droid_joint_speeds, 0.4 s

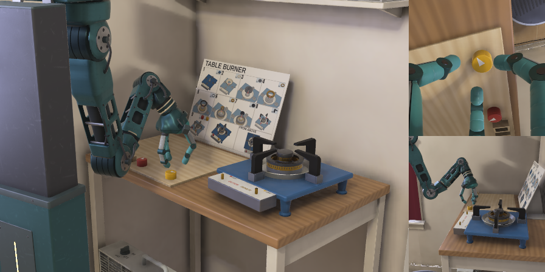R joints -9 10 125 -41 -111 -133, 419 -13 68, 2 -1 -100, -50 87 -1, 49, tips 0 -33 152, 29 17 152, -28 16 152. Torso joints 715. Base. Camera -923 -949 646, 81 50 -29, 52 -85 0

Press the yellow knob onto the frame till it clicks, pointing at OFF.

[-0.04, -0.03, 0.02, 0.02, 0.00, -0.01, 0.67, 0.000, 0.000, 0.000, 0.000, 0.000, 0.000, 0.000, 0.000, 0.000, 0.000, 0.000, 0.000, 0.000]
